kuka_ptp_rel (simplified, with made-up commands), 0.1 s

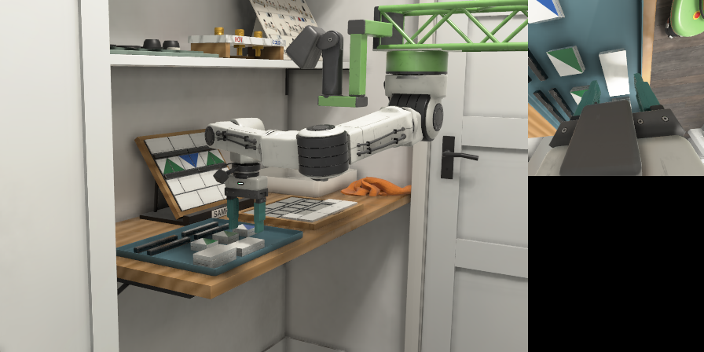R joints -91 82 91 112 -82 -92 63, 657 223 66, 0 0 -100, -100 -10 0, 63. Torso joints 395. Base. Camera -282 1457 438, 58 -80 -16, -81 -58 1

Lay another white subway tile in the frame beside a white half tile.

PTP_REL {A1 0.02, A2 0.16, A3 0.47, A4 -0.19, A5 0.03, A6 0.52, A7 0.09}
